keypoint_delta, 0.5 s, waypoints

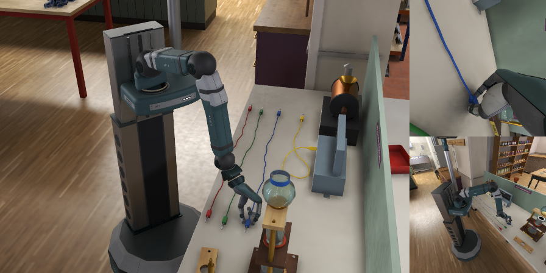R 137 1175 1245, -14 85 -51, 96 0 -26, 9, tips 15 30 124, 15 63 125, 7 44 74. Base. Camera 1970, -1 54 84, 100 2 0

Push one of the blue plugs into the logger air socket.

R500501500508500497491500502t500506499i501491499m500500500 B500500500
